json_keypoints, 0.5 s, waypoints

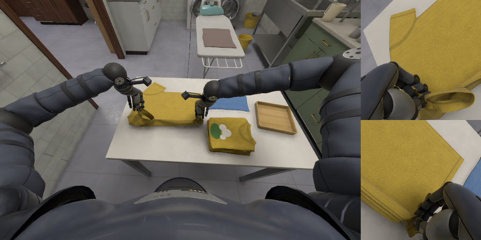R 474 -95 60, -38 2 -93, 92 8 -37, 0, tips 16 46 121, 20 59 125, 4 58 125, -12 54 122, -28 55 109. L 490 206 114, -39 2 -92, -92 4 39, 0, tips 15 -50 120, 26 -55 126, 4 -50 123, -12 -48 122, -28 -50 110. Base. Head 0 57. Camera 119 0 593, 54 0 -84, 0 -100 0
{"right": {"points": [518.7, -96.7, 171.4, 464.4, -95.4, 64.0, 482.9, -93.8, 56.5], "thumb": [15.9, 45.6, 120.7], "index": [19.6, 59.1, 124.8], "middle": [4.1, 57.9, 124.8], "ring": [-12.2, 53.9, 121.7], "little": [-28.0, 55.5, 108.9]}, "left": {"points": [536.7, 203.1, 224.8, 480.7, 206.0, 118.2, 499.1, 205.2, 110.4], "thumb": [15.3, -49.9, 120.4], "index": [25.9, -55.2, 126.2], "middle": [4.4, -50.1, 123.1], "ring": [-12.1, -48.1, 121.6], "little": [-28.0, -50.0, 109.7]}, "base": [0.0, 0.0, 0.000], "head": [0.001, 0.999]}

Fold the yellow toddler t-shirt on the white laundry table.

{"right": {"points": [543.8, -98.0, 167.0, 479.1, -96.1, 65.5, 496.8, -95.4, 56.2], "thumb": [18.1, 63.6, 111.7], "index": [19.7, 44.0, 118.8], "middle": [4.5, 50.6, 121.5], "ring": [-12.2, 54.3, 121.7]}, "left": {"points": [587.2, 200.5, 216.5, 521.8, 203.0, 115.5, 539.4, 203.0, 106.0], "thumb": [18.1, -66.8, 111.4], "index": [19.8, -37.5, 118.2], "middle": [4.9, -46.9, 121.5], "ring": [-12.1, -48.0, 121.7], "little": [-27.9, -50.5, 109.7]}, "head": [-0.002, 0.999]}
